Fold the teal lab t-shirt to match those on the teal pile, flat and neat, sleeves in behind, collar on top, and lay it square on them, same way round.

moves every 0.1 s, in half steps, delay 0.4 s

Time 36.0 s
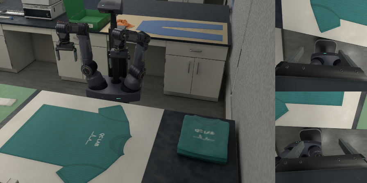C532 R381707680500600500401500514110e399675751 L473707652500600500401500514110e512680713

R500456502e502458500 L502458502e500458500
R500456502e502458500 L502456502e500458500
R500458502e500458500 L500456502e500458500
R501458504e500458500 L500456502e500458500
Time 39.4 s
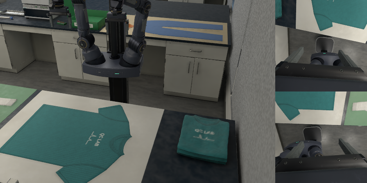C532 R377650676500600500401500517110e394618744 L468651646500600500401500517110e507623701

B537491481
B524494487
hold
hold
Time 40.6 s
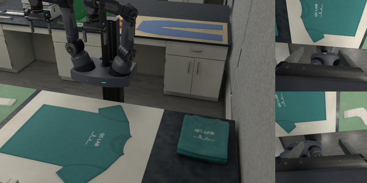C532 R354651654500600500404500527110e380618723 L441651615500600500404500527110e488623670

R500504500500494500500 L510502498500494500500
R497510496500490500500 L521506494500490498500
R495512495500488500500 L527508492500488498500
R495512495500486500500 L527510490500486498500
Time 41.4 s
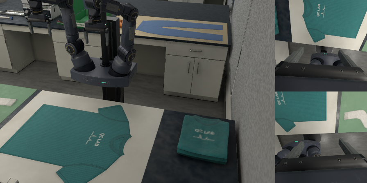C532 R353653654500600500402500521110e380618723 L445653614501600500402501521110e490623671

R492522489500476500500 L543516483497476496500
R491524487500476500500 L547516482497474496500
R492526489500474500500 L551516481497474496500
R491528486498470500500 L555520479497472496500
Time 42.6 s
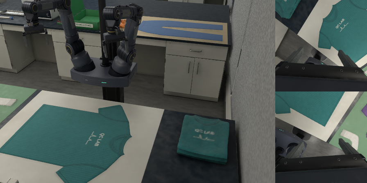C532 R347670644500600501407501462110e376619716 L476665600510599497408509462110e498624673

R488534482498466500500e503504475 L562524473493466495500
R487532484498466500500 L562522475491466496500
R489530486500468500500 L559520478491468496500
R489530486500470500500 L557520478493470495500
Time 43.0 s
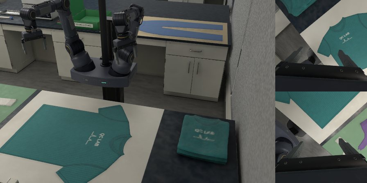C532 R344677640500600501421501439110e376620710 L490670594514599496421509439110e499624671

R489528486498472500500 L553518479493472495500
R489524488498474500500 L547516482493476497500
R492522489500476500500 L544514485493478497500
R492520491500478500500 L540514486493478497500
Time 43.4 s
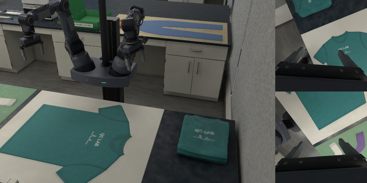C532 R342684637500600500436501423110e376621707 L502675589518598495437508423110e500625669

R492518491498482500500 L536512486493482497500
R494516493498482500500 L533510489495484497500
R495514495500484500500 L529510490495484497500
R493514493500486500500 L527510490496486499500
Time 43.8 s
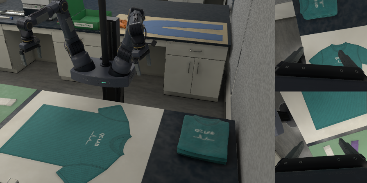C532 R340690633500600500453501412110e375622703 L513679584521598494453505412110e500627666

R494512493500486500500 L525508491496488499500
R495510497500488500500 L523506493496488499500
L514504497
R500502502498498500500
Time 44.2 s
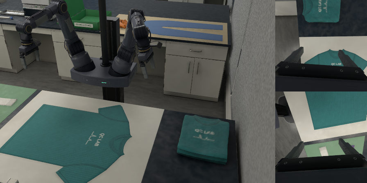C532 R338694631500600500466500406110e373623699 L520682580524597494467502406110e500628662

R500500502
hold
hold
hold
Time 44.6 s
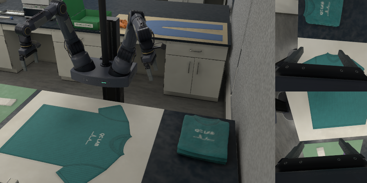C532 R337696630500600500473500404110e373624699 L524684579525597493473500404110e500629661

L499496504
R499496504
hold
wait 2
R500510500500500500494 L489512504500500502494
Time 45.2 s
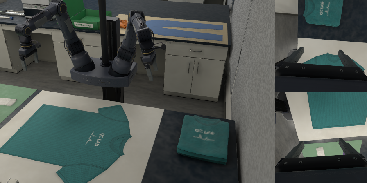C532 R337696630500600500473500404110e373624699 L524683579525597493473500404110e500629661

R498522500500500500487 L476526505501500506487
R496528499 L471534506501500506500
R496530499500500500478e506506480 L469538506501498506478
R498536498 L466542505502500508500
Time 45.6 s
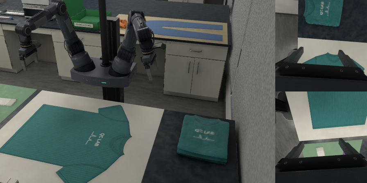C532 R337696630500600500473500404110e373624699 L524683579525597493473500404110e500629661

R498540498500500500490 L462550506502500510484
R496548499 L458556506502500512500
R495554497500500500489 L455564507502500512489
R495562497 L455572507502500512500
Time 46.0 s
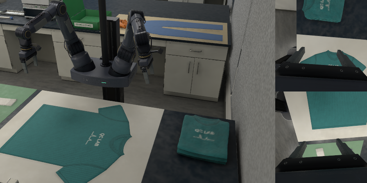C532 R336702629500600500473500404088e373625695 L517691580520598495473500404088e499629661

R495566495498500500490 L453578508502500512490
R495574497 L450586506502500512500
R495578497500500500493e499524455 L450594506502500510493
R497584496e498530451 L452598506502500510500
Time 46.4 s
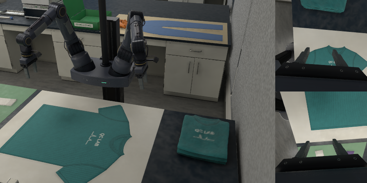C532 R336714628500600500473500404067e373627690 L508705581512599497473500404067e499630659

R497584496500500500497e493532455 L458596506502500508496
R495586497e488534453 L463598508501500506500
R496584499e486536454 L466596505501500504500
R498584498e487540456 L470594504
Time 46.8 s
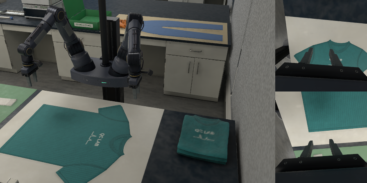C532 R334730627500600501473501404050e372632682 L498725582505600499473500404050e496633652

R498578498e486540460 L476588505498500502500
R498572500e486540464 L480582504
R500568500e485540466 L482576504
R500562500e485538468 L486568503
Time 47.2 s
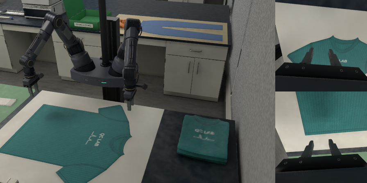C532 R334749626500600501473501404047e369640672 L490746582501600501473501404046e493640643

R498556500e488534472 L490560502
R500548500 L492552502
R500544500 L492548502
R498538502 L495542503
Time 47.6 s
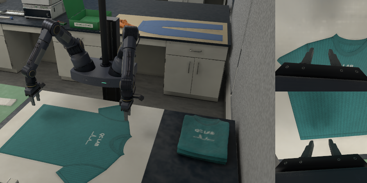C532 R334765625500600501473501404047e366648665 L486764583500600500473500404046e490648635

R500534502 L496536503
R500520502 L498520502
hold
L500498502
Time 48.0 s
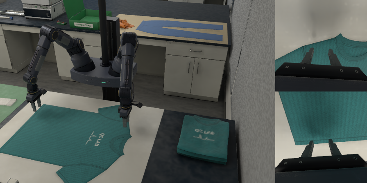C532 R333776625500600501473501404047e363655660 L484775583500600500473500404046e489655629

hold
hold
hold
hold
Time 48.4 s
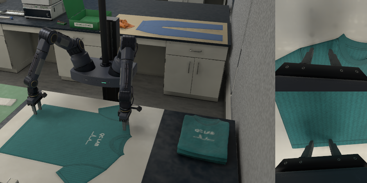C532 R333779625500600501473501404047e362656659 L484779583500600500473500404046e488656628

L502498500
hold
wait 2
R500502502 L500502502
R500510502 L504510501
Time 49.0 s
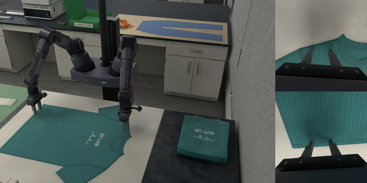C532 R333779625500600500473500404047e363656659 L484779583500600500473500404046e488657628

R500514502 L506514501
R500512502 L502510502
R500506502 L500506502
R500504502 L500504502
R500504502 L500504502
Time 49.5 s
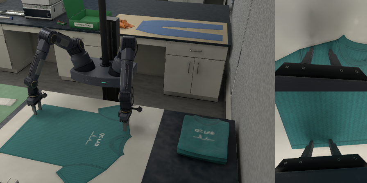C532 R333781625500600500473501404047e362657659 L484781582500600500473500404046e488657628

R500504502
hold
hold
hold
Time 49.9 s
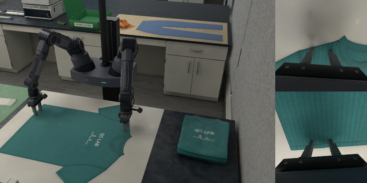C532 R333782625500600500473500404047e362658658 L484782582500600500473500404046e488659627

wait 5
R500504502500500500494 L500504502500500500494
hold
R500502502
hold
R500504502
hold
R500504502500500500495 L501504504502500500495
hold
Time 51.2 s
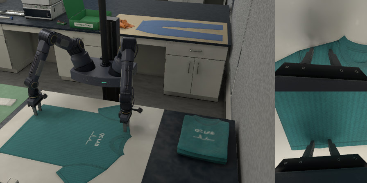C532 R333782625500600500473500404041e362658658 L484782582500600500473499404040e489659627

hold
hold
R501502504500500500494 L501504504500500500495
hold
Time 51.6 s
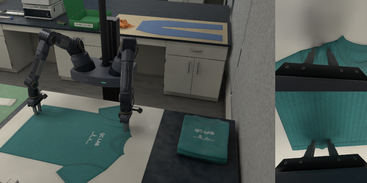C532 R333782625500600500473500404036e362658658 L484782582500600500473500404036e489659627

R501504504
hold
R501504504500500498495 L501504506502500500495
hold
hold
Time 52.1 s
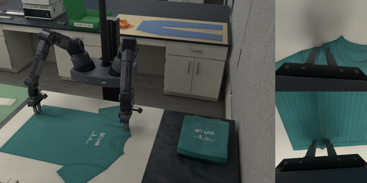C532 R333782625500600500473500404030e362658658 L484782582500600500473500404031e489659627

hold
R498504502502500500495 L501504504500500500495
hold
hold
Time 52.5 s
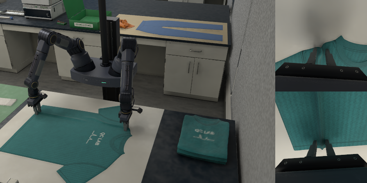C532 R333782625500600499473500404025e361658659 L484782582500600500473500404026e489659627

hold
R501504504500500500495 L501506504502498498494
hold
L501504506500500500500
